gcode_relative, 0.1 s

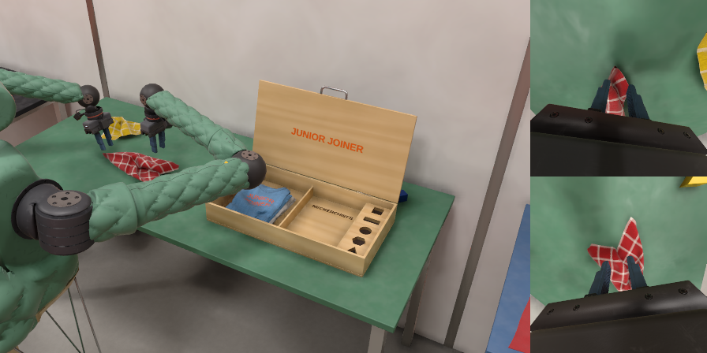R 722 59 140, 0 3 -100, -100 4 0, 30. L 724 345 58, 1 -24 -97, 100 1 0, 30. Base. Camera -532 -1178 1172, 70 43 -56, 52 -85 0

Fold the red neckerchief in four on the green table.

T1 G91 G1 X-6.4 Y-3.5 Z-2.8 A0.7 B-0.1 C-2.7 S30.0
T2 G91 G1 X2.7 Y-0.6 Z9.1 A0.0 B0.0 C-1.7 S30.1
